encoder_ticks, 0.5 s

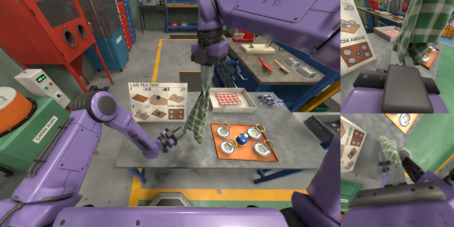R joints 144 19 57 77 90 134 39, 471 -128 1304, -14 -15 -98, -69 -69 21, 2. L joints 106 -4 23 108 -65 87 -42, 486 -69 967, 61 -79 -7, -79 -61 0, 34. Torso joints 829. Base. Head 0 50. Camera 127 0 1541, 64 0 -77, 0 -100 0
3682,2259,2694,2919,3072,3578,2496,2,3250,2007,2304,3271,1311,3037,1572,34,829,0,0,2048,2050,2617

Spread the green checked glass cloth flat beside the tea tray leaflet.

3682,2259,2694,2919,3072,3578,2496,5,3241,1987,2318,3230,1340,3001,1595,34,829,0,0,2048,2050,2616
